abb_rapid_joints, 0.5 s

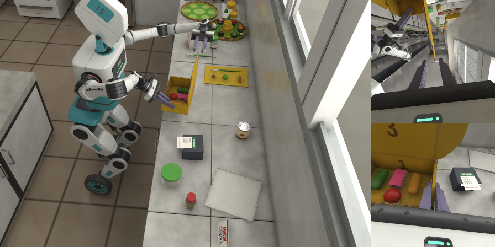R joints 128 29 -121 138 -129 76 -62, 478 -110 162, 80 1 -59, 0 -100 -1, 9. L joints 82 44 -57 61 156 -80 111, 563 153 373, 0 -100 -1, 100 0 1, 33. Torso joints 271. Base. Camera 740 -1413 1434, -10 68 -73, 98 19 5
T_ROB_R: MoveAbsJ [128.2,28.8,-120.7,138.0,-128.6,76.2,-61.6], vmax, fine, tool0;
T_ROB_R: g_MoveTo 8.9;
T_ROB_L: MoveAbsJ [82.1,44.5,-56.8,60.7,156.3,-80.0,110.9], vmax, fine, tool0;
T_ROB_L: g_MoveTo 33.3;
Set_torso [271.3];
Set_base [0.0,0.0,0.0];

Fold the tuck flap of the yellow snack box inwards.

T_ROB_R: MoveAbsJ [128.2,29.3,-120.8,138.4,-129.1,76.1,-61.2], vmax, fine, tool0;
T_ROB_R: g_MoveTo 0.0;
T_ROB_L: MoveAbsJ [82.1,44.5,-56.8,60.8,156.3,-80.0,110.9], vmax, fine, tool0;
Set_base [-7.1,-0.4,7.1];
